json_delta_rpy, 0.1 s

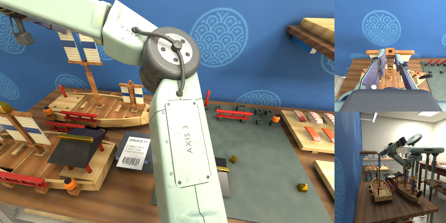R 546 552 389, 82 28 -50, 33 -95 -1, 23. Base. Head 29 40. Camera 230 41 497, 67 37 -65, 48 -88 0

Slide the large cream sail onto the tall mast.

{"arm": {"position": {"x": 0.0, "y": 0.1, "z": -2.5}, "grip": 0.10}}
